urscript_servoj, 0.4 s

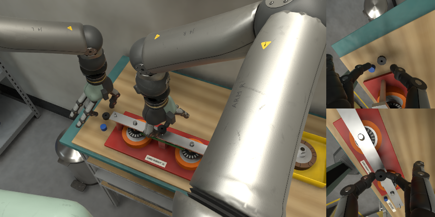R joints 108 22 -129 108 -56 2 -151, 496 -134 137, 6 -4 -100, 80 -60 7, 21, tips 0 -20 145, 23 84 143, 0 19 146, -23 82 144. L joints 92 5 -127 66 -60 17 -71, 589 87 67, -6 6 -100, 70 -71 -8, 44, tips 0 32 145, 23 -103 129, 0 -30 146, -23 -101 131. Torso joints 891. Base. Camera 80 -229 838, 57 12 -82, 16 -99 -4
servoj([1.8771, 0.3816, -2.2527, 1.8904, -0.9827, 0.0346, -2.6321]) # right
rq_move(212) # right
set_thumb([0.000, -0.020, 0.145]) # right
set_index([0.023, 0.084, 0.143]) # right
set_middle([0.000, 0.019, 0.146]) # right
set_ring([-0.023, 0.082, 0.144]) # right
servoj([1.6046, 0.0893, -2.2202, 1.1605, -1.0552, 0.3022, -1.2466]) # left
rq_move(166) # left
set_thumb([0.000, 0.032, 0.145]) # left
set_index([0.023, -0.103, 0.129]) # left
set_middle([0.000, -0.030, 0.146]) # left
set_ring([-0.023, -0.101, 0.131]) # left
set_torso([0.891])
set_base([0.000, 0.000, 0.0000])

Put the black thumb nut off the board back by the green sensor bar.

servoj([1.8702, 0.3812, -2.2554, 1.8896, -0.9788, 0.0272, -2.6323]) # right
rq_move(241) # right
set_thumb([0.000, -0.012, 0.142]) # right
set_index([0.023, 0.089, 0.140]) # right
set_middle([0.000, 0.007, 0.142]) # right
rq_move(167) # left
set_thumb([0.000, 0.031, 0.145]) # left
set_ring([-0.023, -0.104, 0.128]) # left
set_base([0.000, 0.000, -0.0004])
